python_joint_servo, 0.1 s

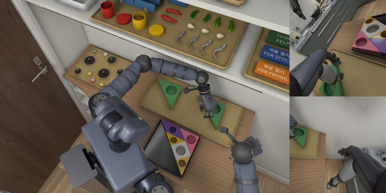R joints 84 65 -62 124 -110 90 -126, 492 -260 1077, 0 0 -100, 100 0 0, 96, tips 15 -12 123, 21 106 124, 4 106 125, -13 107 122, -28 104 102. L joints 84 26 -90 77 116 -60 -55, 554 12 917, -1 -3 -100, 12 99 -3, 27, tips 15 -26 124, 24 -68 126, 6 -67 125, -10 -40 66, -21 -39 60. Torso joints 666. Base. Camera 1 -294 2043, 26 44 -86, 84 -55 -3
right.servo_j([1.473, 1.132, -1.082, 2.159, -1.926, 1.568, -2.191])
right.gripper.move(0.096)
right.move_thumb(0.015, -0.012, 0.123)
right.move_index(0.021, 0.106, 0.124)
right.move_middle(0.004, 0.106, 0.125)
right.move_ring(-0.013, 0.107, 0.122)
right.move_little(-0.028, 0.104, 0.102)
left.servo_j([1.460, 0.448, -1.577, 1.342, 2.030, -1.051, -0.955])
left.gripper.move(0.027)
left.move_thumb(0.015, -0.026, 0.124)
left.move_index(0.024, -0.068, 0.126)
left.move_middle(0.006, -0.067, 0.125)
left.move_ring(-0.010, -0.040, 0.066)
left.move_little(-0.021, -0.039, 0.060)
torso.move(0.666)
base.move(0.000, 0.000, 0.000)

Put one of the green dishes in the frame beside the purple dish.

right.servo_j([1.475, 1.132, -1.080, 2.157, -1.923, 1.570, -2.193])
left.servo_j([1.494, 0.368, -1.652, 1.213, 1.973, -0.900, -0.735])
left.move_index(0.024, -0.068, 0.125)
torso.move(0.665)
